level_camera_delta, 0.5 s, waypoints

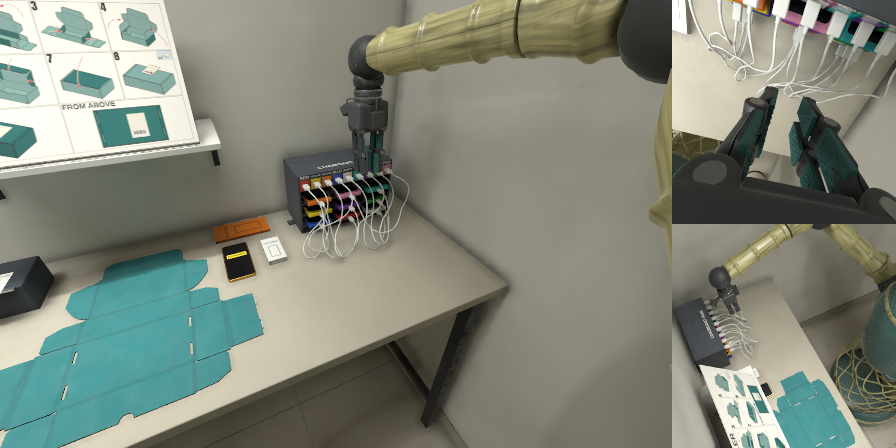R 79 292 696, 4 99 -9, 91 0 42, 25. Base. Camera 532, 0 56 83, 100 0 0

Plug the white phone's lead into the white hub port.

R524421448510500505565 B500500500
